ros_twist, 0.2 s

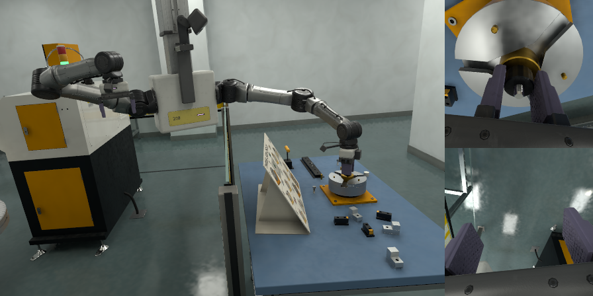R 364 -325 463, 0 0 -100, 0 -100 0, 94. L 578 536 115, 0 0 -100, -57 82 0, 31. Base. Camera 1503 -335 628, -90 31 -30, 35 93 -9

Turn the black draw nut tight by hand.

right_twist: {linear: {x: 0.000, y: 0.000, z: 0.000}, angular: {x: 0.00, y: 0.00, z: 0.00}}
right_gripper: {position: 0.094}
left_twist: {linear: {x: 0.000, y: 0.000, z: 0.000}, angular: {x: 0.00, y: 0.00, z: 0.00}}
left_gripper: {position: 0.046}
cmd_vel: {linear: {x: 0.000, y: 0.000}, angular: {z: 0.00}}
